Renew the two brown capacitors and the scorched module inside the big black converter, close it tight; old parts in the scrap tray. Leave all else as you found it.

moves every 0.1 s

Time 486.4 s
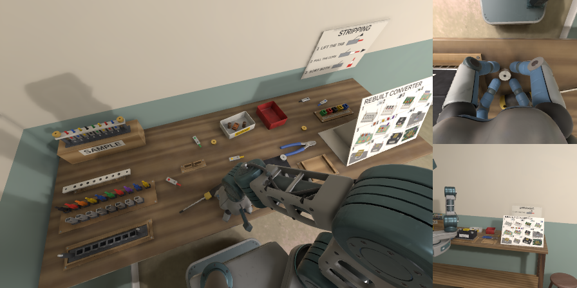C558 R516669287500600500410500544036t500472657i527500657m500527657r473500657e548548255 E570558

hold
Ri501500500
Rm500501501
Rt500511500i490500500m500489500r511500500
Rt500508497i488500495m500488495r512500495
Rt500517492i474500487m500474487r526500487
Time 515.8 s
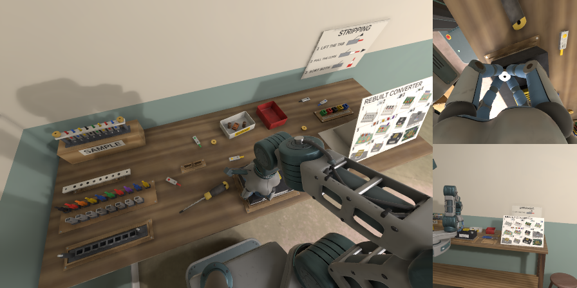C558 R534648297500600500581500559018t500482656i518500657m500518657r481500657e562545242 E570558

R500499499500563500500
R500499499500562500500
R500499499501562500500
R500499499500563500500
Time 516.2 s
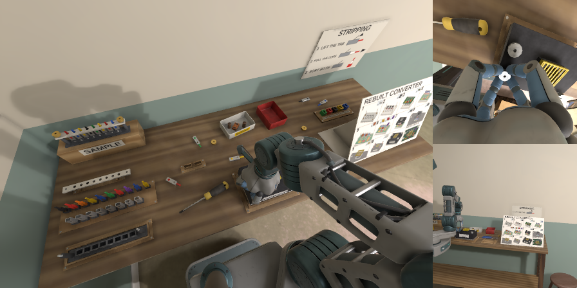C558 R534648297500600500596500474018t500482656i518500657m500518657r482500657e559545241 E570558

R500499500500563500500
R500499500500558500500
R500499499501537500500
R500499499500515500500
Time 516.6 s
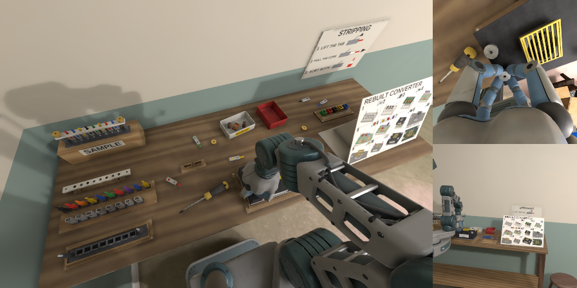C558 R534648297500600500560500420018t500482656i518500657m500518657r481500657e556545239 E570558

hold
hold
R500499499500502500500t500516491i474500484m499473484r527500483
R500499500500499500500t500506497i491500495m500490495r510500495
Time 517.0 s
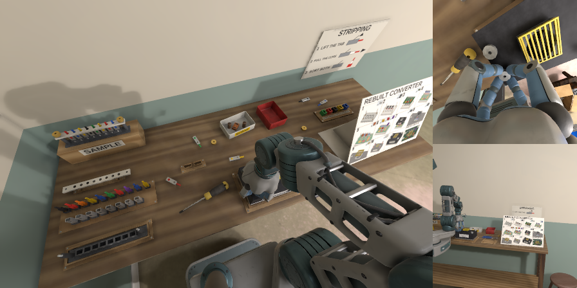C558 R534648297500600500558500418018t500482656i518500657m500518657r481500657e556545239 E570558

R500499500500478500500t500499500i501500500m500501500r499500500
R500499500500454500500t500497500i503500500m500503500r497500500
R500499500500441501500t500495500i504500500m500505500r495500500
R500499500500437501500t500492500i508500499m500507499r493500499
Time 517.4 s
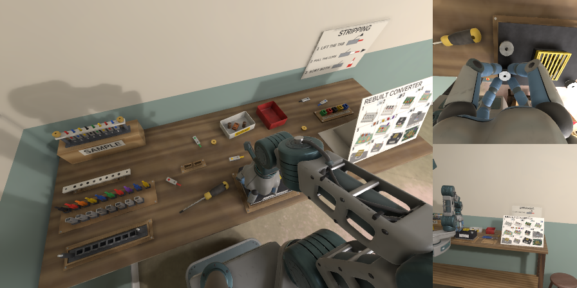C558 R534647297500600500595500470027t500477656i522500657m500523657r477500657e558545240 E570558

R500500499500437500500i507500500m500507500r494500500
R500500499500438500500t500497501i504500500m500504500
R500500500500438501500
R501500500500437501500
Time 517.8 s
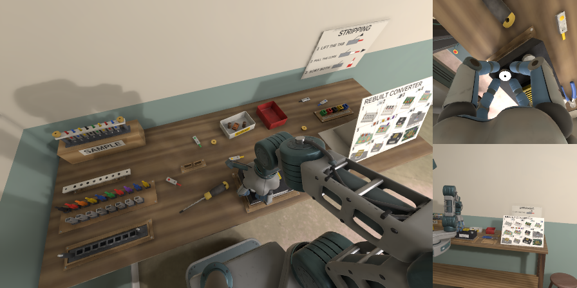C558 R534647297500600500589500546037t500472657i527500657m500528657r472500657e561545241 E570558

R500500500500437500500
R500499500500438500500
R500500500500438500500
R500500500500438500500
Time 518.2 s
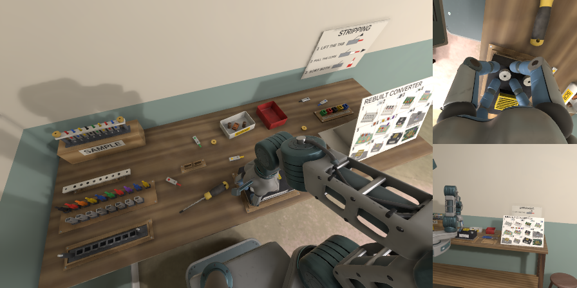C558 R534647297500600500507500600036t500473657i527500657m500528657r472500657e563545242 E570558

R500500500500438500500
R500500500500438500500
R500500500500437500500
R500500500500437500500
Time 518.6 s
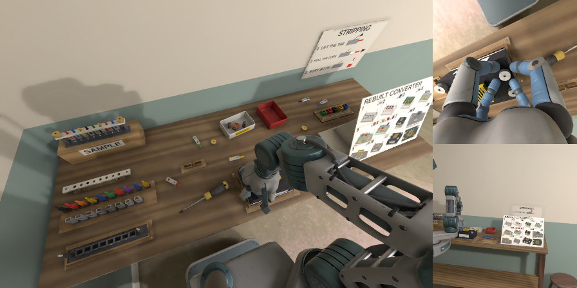C558 R534647297500600500435500576036t500473657i527500657m500528657r472500657e564545243 E570558

R500500500500438500500
R500500500500438500500
R500500499500438500500
R500500500500438500500
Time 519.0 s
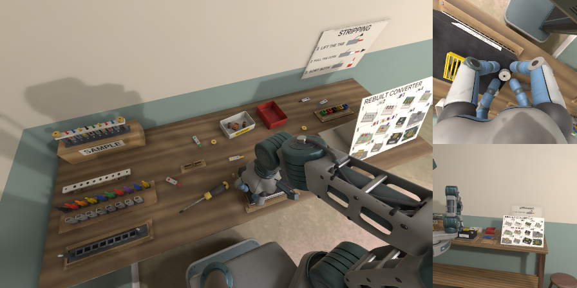C558 R534648297500600500401500485036t500473657i527500657m500528657r472500657e565545243 E570558

R500499500500438500500
R500499500500437500500
R500500500501437500500
R500500500501438500500
